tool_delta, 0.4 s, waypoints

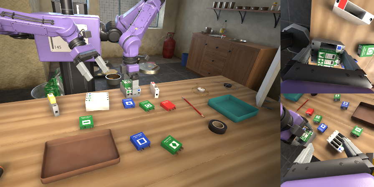R -161 257 632, 61 74 -29, -44 0 -90, 94. L -21 345 705, 6 100 3, 41 1 -91, 94. Camera 382, 3 47 88, 100 -7 0

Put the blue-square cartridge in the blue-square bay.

R499500498500500500500 L499499499500500500500
